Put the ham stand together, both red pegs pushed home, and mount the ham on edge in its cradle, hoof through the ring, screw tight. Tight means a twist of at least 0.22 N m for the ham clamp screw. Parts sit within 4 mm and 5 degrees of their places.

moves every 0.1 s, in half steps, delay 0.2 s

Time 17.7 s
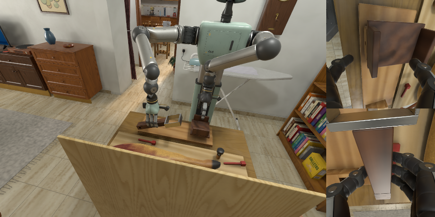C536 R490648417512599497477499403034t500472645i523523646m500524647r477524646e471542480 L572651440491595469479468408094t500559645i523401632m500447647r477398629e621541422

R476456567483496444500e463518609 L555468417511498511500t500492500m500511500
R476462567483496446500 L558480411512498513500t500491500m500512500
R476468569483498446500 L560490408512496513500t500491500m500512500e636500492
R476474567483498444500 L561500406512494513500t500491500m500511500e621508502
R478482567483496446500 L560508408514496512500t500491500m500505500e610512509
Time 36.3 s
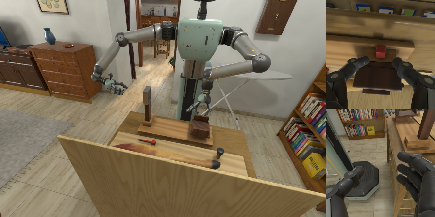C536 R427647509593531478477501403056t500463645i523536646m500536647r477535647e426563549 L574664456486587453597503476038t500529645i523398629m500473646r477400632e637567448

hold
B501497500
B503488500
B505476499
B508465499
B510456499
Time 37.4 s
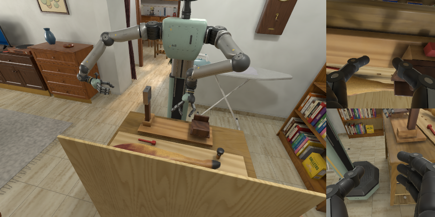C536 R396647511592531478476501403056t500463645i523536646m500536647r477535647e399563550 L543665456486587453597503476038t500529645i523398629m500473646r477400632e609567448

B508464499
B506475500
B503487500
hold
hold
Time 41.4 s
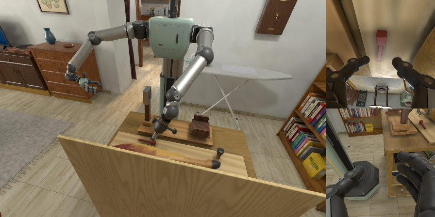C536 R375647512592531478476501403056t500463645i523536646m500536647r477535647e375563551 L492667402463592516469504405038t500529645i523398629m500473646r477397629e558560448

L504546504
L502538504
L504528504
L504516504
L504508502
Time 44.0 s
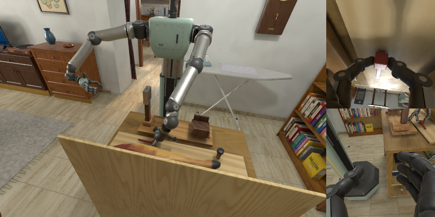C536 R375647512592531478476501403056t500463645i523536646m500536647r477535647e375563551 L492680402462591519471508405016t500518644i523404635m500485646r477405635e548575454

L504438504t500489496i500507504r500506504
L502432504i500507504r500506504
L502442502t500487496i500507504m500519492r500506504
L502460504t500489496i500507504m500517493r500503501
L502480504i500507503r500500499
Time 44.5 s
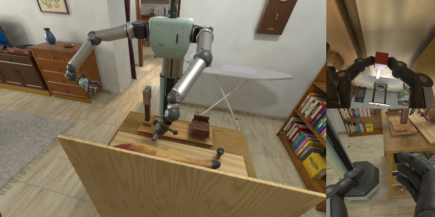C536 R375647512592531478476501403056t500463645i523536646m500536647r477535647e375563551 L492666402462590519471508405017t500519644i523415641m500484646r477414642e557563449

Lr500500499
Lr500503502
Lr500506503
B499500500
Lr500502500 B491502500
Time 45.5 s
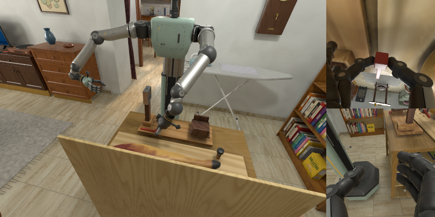C536 R382647524592531478476501403056t500463645i523536646m500536647r477535647e382562565 L499662415462590520471509405017t500519644i523423645m500484646r477422645e567558461

B477505501
hold
hold
hold
hold
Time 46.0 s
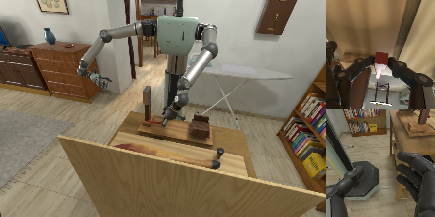C536 R388647534592531478477501403056t500463645i523536646m500536647r477535647e388563573 L505662426462590519472508404017t500519644i523423645m500484646r477422645e571559472

hold
hold
hold
hold
hold
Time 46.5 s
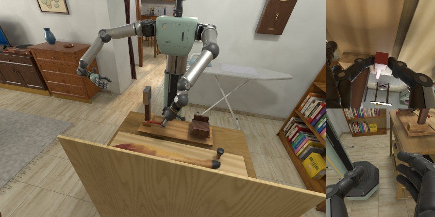C536 R388646534592531478477501403056t500463645i523536646m500536647r477535647e387562574 L505662426461590519472508404017t500519644i523423645m500484646r477422645e572558471

hold
L516490512500496500500
L531480521500492498500
L552468532500486496500
L568460546499480494500
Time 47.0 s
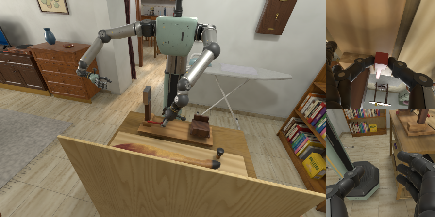C536 R387647534593531478477501403056t500463645i523536646m500536647r477535647e387563574 L508661427462591518475509404017t500519644i523423645m500484646r477422645e577556470

L575452558497474494500
L573454568497470494500t500487495m500519492
L568458577499464492500t500484494m500523490e605468522
L562462585499458492500t500482492m500526487e594476529
L553470592499452494500t500479491m500530484e584484530
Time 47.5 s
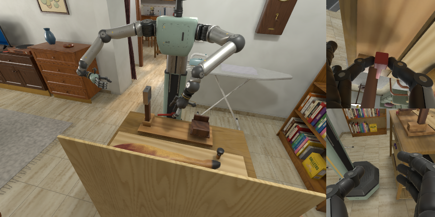C536 R388647534592531478477501403056t500463645i523536646m500536647r477535647e387563573 L525651441463593507498507400016t500519644i523423645m500485646r477422645e605547471

L539478594498450496500t500477489m500533481e564494527
L523488594496448496500t500475488m500536478e532502514
L505502594496446498500e500510500
L485512590496444500500
L468524586494444503500
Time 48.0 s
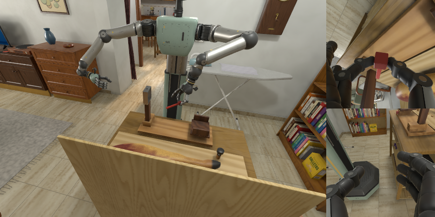C536 R388647534592531478477501403056t500463645i523536646m500536647r477535647e388563573 L535644465469594487545503411015t500518644i523423645m500485646r477422645e626543478

L451534580493446505500
L439540576493450507500
L428544569493454509500e315552482
L422548560493458509500e309550503
L420550552493462509500e310536525
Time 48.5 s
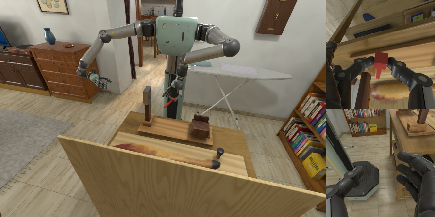C536 R388647534592531478477501403056t500463645i523536646m500536647r477535647e388563573 L523653487475591468582502443015t500518644i523423645m500485646r477422645e600552470

L417550544493466509500e318518544
L419550532495472507500e359526553
L424548521497478506500e407544551
L440544503497484506500
L460534487498492504500e488538518
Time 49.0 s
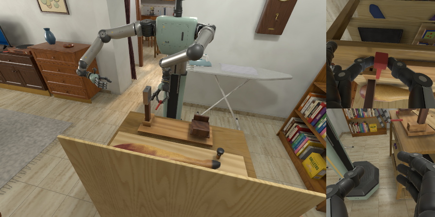C536 R387647534592531478477501403056t500463645i523536646m500536647r477535647e387563573 L500667498481588456595506471015t500518644i523423645m500485646r477422645e552562478

L480522482500496502500
L494510485
L501504490t500478489m500533481
L502500498t500484493i500502501m500526487r500502501
Lt500490496m500517493r500503501
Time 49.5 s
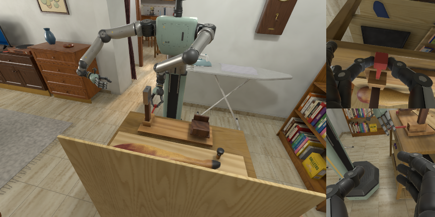C536 R388647534592531478477501403056t500463645i523536646m500536647r477535647e387563573 L492674494482587453597508477015t500518644i523423645m500485646r477422645e546570482

Li500501501r500502501
Lr500499500
L502498498i500499500
L500500496498500502500
L499502492
L499502490500500504500
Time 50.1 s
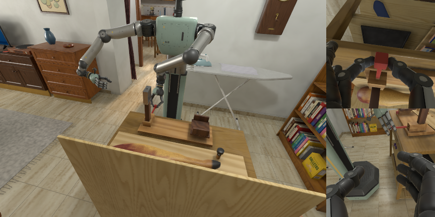C536 R388647534592531478477501403056t500463645i523536646m500536647r477535647e387563573 L491674494482586453597508477016t500519644i523423646m500484646r477423645e547570482

L499500490
L499498490
L501498490
L499498492
L500498496
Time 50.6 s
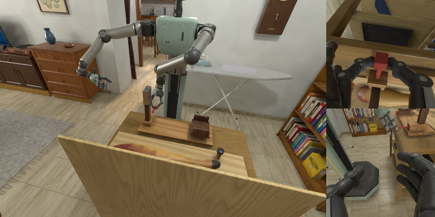C536 R388647534592531478477501403056t500463645i523536646m500536647r477535647e387563573 L490675491480586453597510477016t500519644i523423646m500484646r477423645e549570481

L502498498
hold
L502498500
hold
hold
L502498496
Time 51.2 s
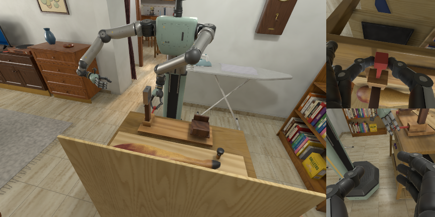C536 R388647534592531478477501403056t500463645i523536646m500536647r477535647e387563573 L490675489480586453597510477016t500519644i523423646m500484646r477423645e550569480

L499498488
L495498476
L494498468
L493498461e504486496
L491496457
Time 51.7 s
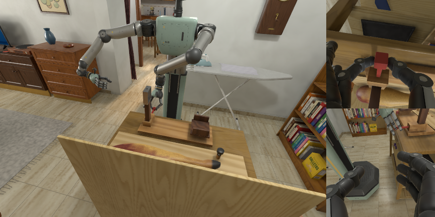C536 R387647534592531478477501403056t500463645i523536646m500536647r477535647e387563573 L489675485480586453597510477016t500519644i523423646m500484646r477423645e550568480

L491496459
L493498459
L493498461
L494498468
L495496476
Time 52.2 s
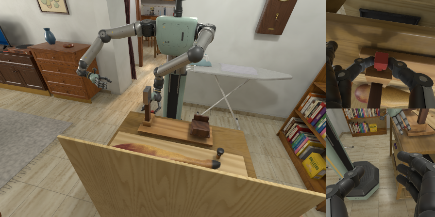C536 R387647534592531478477501403056t500463645i523536646m500536647r477535647e387563573 L486675474480586453597509477017t500519644i523423646m500484646r477423645e553565478

L498496486
L501498492e494492501
L502498496e492496503
Lt500488496i500499499m500519492
L502498498t500485494m500523489
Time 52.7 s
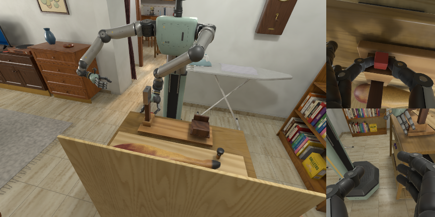C536 R388647534592531478477501403056t500463645i523536646m500536647r477535647e387563574 L485675469480586453597510477017t500519644i523423646m500484646r477423645e553564477

Lt500482493m500527487
Lt500480491m500530484
Lt500484493m500525488
L502496500t500494498m500509497
Lt500501500m500499500
hold
Lt500501500m500499500
Lt500501500
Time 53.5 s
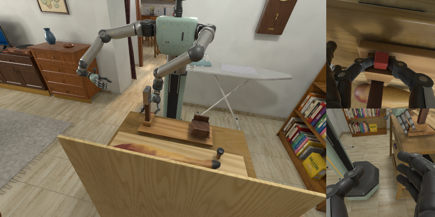C536 R387647534592531478477501403056t500463645i523536646m500536647r477535647e387563573 L485675469480586453597510477018t500519644i523422645m500484646r477423645e553564477

Lt500503500m500498500
Lt500508500i500492496m500492500r500492496
Lt500509500i500484491m500490500r500486492
L505494505t500506500m500493500r500481488
L505488509i500488492r500485490
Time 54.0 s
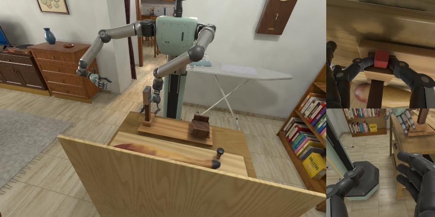C536 R387647534592531478477501403056t500463645i523536646m500536647r477535647e387563573 L485674468480586453597510477025t500523645i523421644m500480646r477421645e553564477

L506476519i500491493r500489492
L506464532i500493495r500493495
L491460539i500495496r500496496
L472464540i500496497
L450476534i500497498
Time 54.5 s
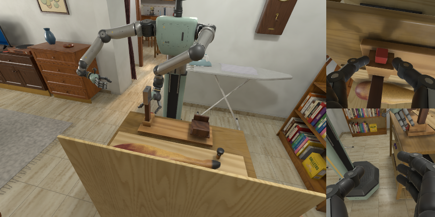C536 R388647534592531478477501403056t500463645i523536646m500536647r477535647e387563574 L486670472480586453597510477038t500529645i523402632m500473646r477400631e554562477

L435490528r500498499e440508533
L446498521r500499500e447508532
L463498512500498500500e470516522
L485498506
L500498502
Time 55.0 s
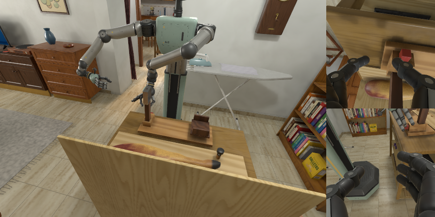C536 R387647534593531478477501403056t500463645i523536646m500536647r477535647e387563573 L472665481480586453597509477038t500529645i523397629m500473646r477397628e542562483

hold
hold
hold
B506498500
B518494500
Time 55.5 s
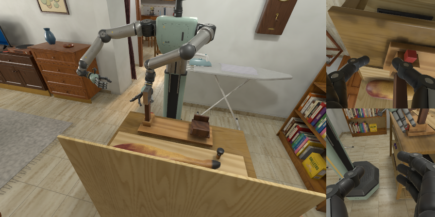C536 R388647534592531478477501403056t500463645i523536646m500536647r477535647e387563573 L470665481481586453597510478038t500529645i523397629m500473646r477398629e540564484

B530489499
B539486499
B546484500
B548484500
B547484499
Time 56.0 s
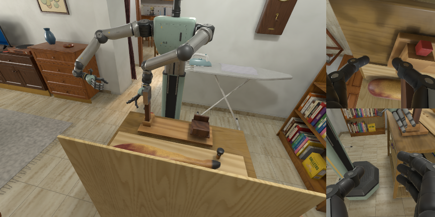C536 R381646524592531478476500403056t500463645i523536646m500536647r477535647e381563563 L463664471480586453597510477038t500529645i523397629m500473646r477398629e533564474

B541486499
B533488500
B523492500
B512496500
hold
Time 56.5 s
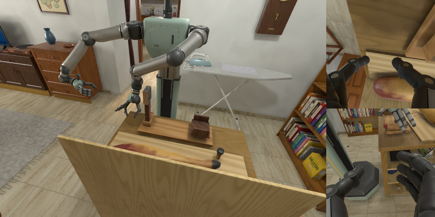C536 R366647503592531478476501403056t500463645i523536646m500536647r477535647e367562543 L449665450481586453597510477038t500529645i523397629m500473646r477398629e520564453

hold
hold
hold
hold
hold
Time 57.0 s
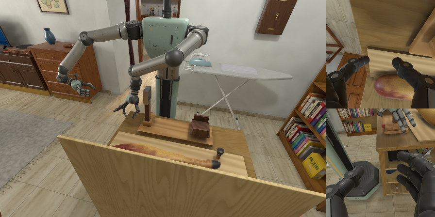C536 R365646501592531478476500403056t500463645i523536646m500536647r477535647e365562540 L448664448480586453597510477038t500529645i523397629m500473646r477398629e518564450

hold
hold
hold
hold
Lt500504502i500502502m500496502r500502502
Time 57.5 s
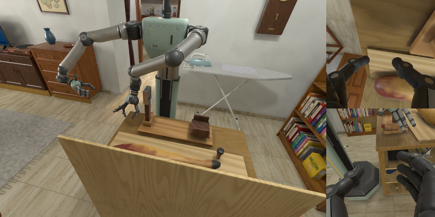C536 R365647501592531478476501403056t500463645i523536646m500536647r477535647e365562540 L447665448480586453597510477038t500529645i523397629m500473646r477398629e518564450

Lt500517505i500510508m500484504r500510508
Lt500531504i500519513m500467503r500518513
Lt500540499i500524514m500464499r500523514
Lt500532497i500519510m500468496r500520510
Lt500519496i500512505
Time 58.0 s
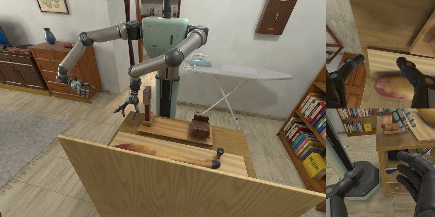C536 R365647500592531478476501403056t500463645i523536646m500536647r477535647e365563540 L447665447481586453597510477067t500542649i523406636m500458651r477406637e518564450

Lt500512496
Lt500506498i500502501
Lt500503499i500502501m500500499
L502488496t500497499i500505500m500504499r500505500
L503474488500502500500t500492500i500508500m500507500r500508500
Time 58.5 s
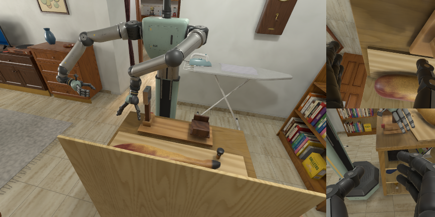C536 R365647500592531478476501403056t500463645i523536646m500536647r477535647e365563540 L447665447480586453597510477126t500574645i523426646m500426647r477426646e518564450

L503448473500506498500t500490500i500510500m500509500r500510500
L501424460500508496500t500490500i500510500m500510500r500510500
L500408450502510496500t500491500i500511500m500511500r500510500
L502402447501510494500t500493500i500511500m500511500r500511500e522430479
L504400445501512494500t500494499i500511500m500511500r500511500e522428485
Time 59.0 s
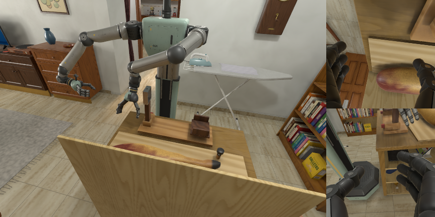C536 R365647500592531478476501403056t500463645i523536646m500536647r477535647e365563540 L447654442480586453596508474111t500565646i523438647m500437647r477437647e521557447

L506400445499512494500t500494499i500511500m500511500r500511500e531434488
L510404444499512494500t500493499i500511500m500511500r500511500e533442490
L513406442501514494500t500492500i500510500m500511500r500511500e535444492
L519406439501516494500t500491500i500505500m500505500r500505500e536446494
L521406439501516494500t500490500i500504500m500504500r500504500e532446498
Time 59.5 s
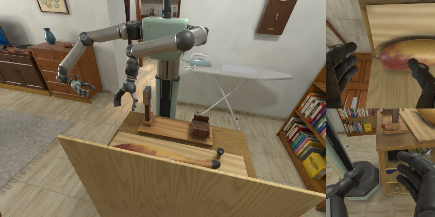C536 R365647501592531478476501403056t500463645i523536646m500536647r477535647e365563540 L448628426480588456593503463084t500556645i523454647m500454647r477453647e530538442

L523408439501518494500t500490500e528450501
L525408437501518492500t500498500i500503500m500503500r500503500e527452505
L529412438501520492500t500502500i500501500m500501500r500501500e523454507
L533412436499520492500t500500499e522442514
L539414435499522492500t500496500e518440518
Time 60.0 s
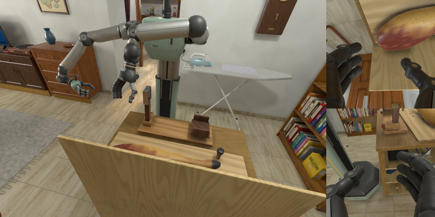C536 R365647500592531478476501403056t500463645i523536646m500536647r477535647e365563540 L454601407480590461585496447066t500545645i523461647m500461647r477461647e542521442

L543418437501524492500e514454516
L549424434501526492500t500494500i500503500m500503500r500503500
L554428431501526492500t500499500i500499500m500501500r500501500
L561438434501528492500t500499500i500499500m500499500r500499500
L569444433499530492500m500499500r500499500
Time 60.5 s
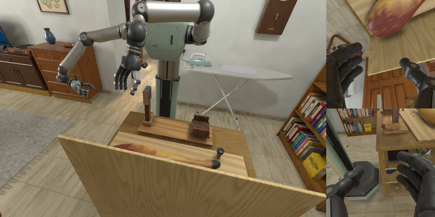C536 R365647501592531478476501403056t500463645i523536646m500536647r477535647e365563540 L465578388479592467569490429062t500541645i523462647m500462647r477462647e547508446

L579454434499532490500
L585468439499536490500
L590486445499536492500
L599502450499534492500
L602516458499534492500
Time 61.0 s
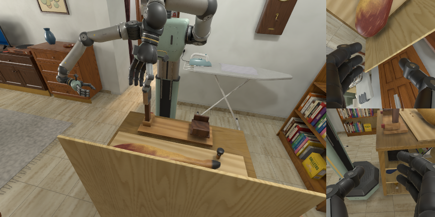C536 R365647500592531478476501403056t500463645i523536646m500536647r477535647e365563540 L482567371478594473547486413062t500541645i523461647m500461647r477461647e549505447

L601528466499534492500
L600542474499532494500
L598552480499528494500
L595558487499526494500
L594564491500526496500e546540482
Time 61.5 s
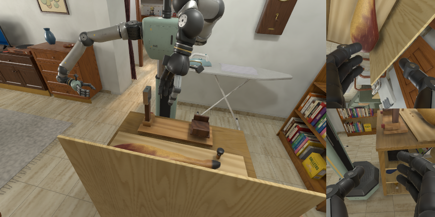C536 R365647500592531478476501403056t500463645i523536646m500536647r477535647e365563540 L512574359477596481513484402062t500541645i523461647m500461647r477461647e561509444

L588570496500524498500e548546482
L583576500500520496500e551546486
L579580507500518496500e553540492
L574584513500516498500e556540495
L570584516500514498500e552548496
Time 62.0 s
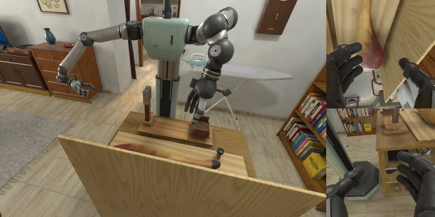C536 R365647500592531478476501403056t500463645i523536646m500536647r477535647e365563540 L533591357478596486491484402062t500541645i523461647m500461647r477461647e574517441

L564578515500512498500e546548499
L552564514500510500500e532538498
L533540510500508500500
L519522508
hold
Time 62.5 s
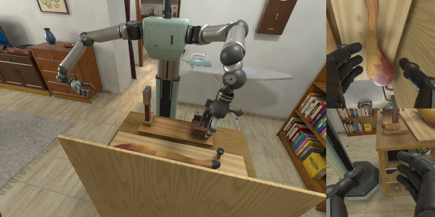C536 R365647500592531478476501403056t500463645i523536646m500536647r477535647e365563540 L551613360477597489478484404062t500541645i523461647m500461647r477461647e588528440

hold
L502498502
hold
R504502502 L504504502
R504512502e502518496 L502512502e494518497
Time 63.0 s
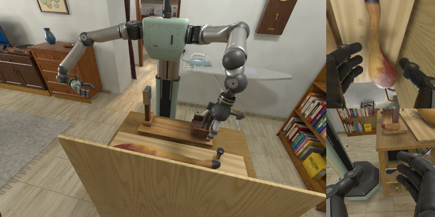C536 R365647501592531478476501403056t500463645i523536646m500536647r477535647e365563540 L553616361478597490476485404062t500541645i523461647m500461647r477461647e590529441

R502524502e500530496 L502526504e494532497
R502536502e500542496 L502538504e494542499
R502544502e502550496 L502546502e494548497
R502548502e503554494 L502550502e494550497
R502544500e503552494 L502546502e494546497
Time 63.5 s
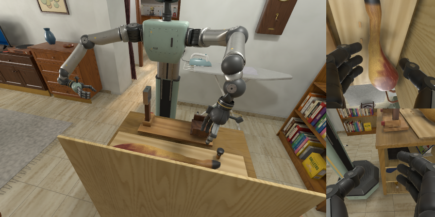C536 R365652501592531478476501403056t500463645i523536646m500536647r477535647e365569540 L553622361478597490476485404062t500541645i523461647m500461647r477461647e590535441

R502540502e502548496 L502542504e494544497
R502536502e502542496 L502538504e494542497
R502536502e502542496 L504536504e494542497
R504532500e500538496 L502532502e492538497
R504538502e500542496 L502540502e492544497
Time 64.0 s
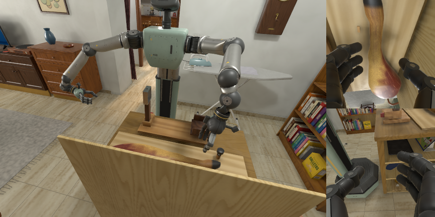C536 R365665501592531478476501403056t500463645i523536646m500536647r477535647e366582539 L553635361478597490476485404062t500541645i523461647m500461647r477461647e590547440

R502542502e502546498 L502544502e494548497
R502534502e502540498 L502536502e494542497
R502530502e502536496 L502530504e494536499
R502532502e500538498 L502532504e494538499
R502536502e500542498 L502538502e492542497
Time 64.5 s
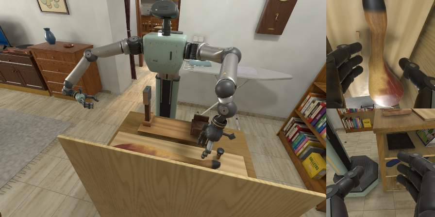C536 R365676500592531478476501403056t500463645i523536646m500536647r477535647e366592539 L553645361478597490476485404062t500541645i523461647m500461647r477461647e590558440

R502532502e500538498 L502536502e492540497
R502524500e498528500 L502526502e494536499
R502512502 L502512502
hold
R502496502
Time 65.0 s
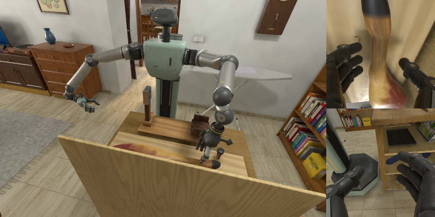C536 R365686500592531478476501403056t500463645i523536646m500536647r477535647e365602540 L553655361478597490476485404062t500541645i523461647m500461647r477461647e590568441

hold
hold
L502502502
L502510502
L504520500
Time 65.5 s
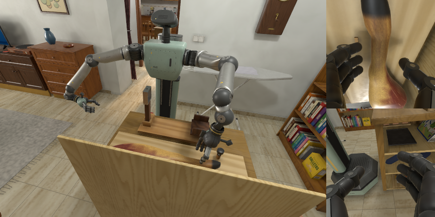C536 R365686500592531478476501403056t500463645i523536646m500536647r477535647e365602540 L553655361478597490476485404062t500541645i523461647m500461647r477461647e589568440

L504538498500498500500
L502552496
L498556496
L494554497
L494542497
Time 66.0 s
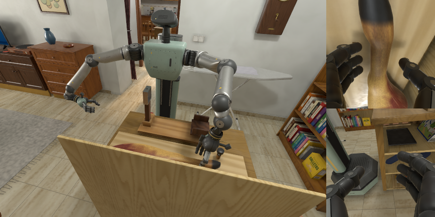C536 R365686501592531478476501403056t500463645i523536646m500536647r477535647e365602540 L553664360478597490477485404062t500541645i523461647m500461647r477461647e587575439

L496532498
L498520500
L498510500
L500504502
L502500502500500498500
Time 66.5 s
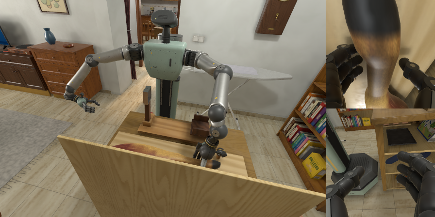C536 R365686501592531478476501403056t500463645i523536646m500536647r477535647e365602540 L551674359478597490477485404062t500541645i523461647m500461647r477461647e585580437

hold
hold
L502500504
hold
Rt500497500i500503500m500503500r500504500 Lt500496500i500504500m500503500r500504500
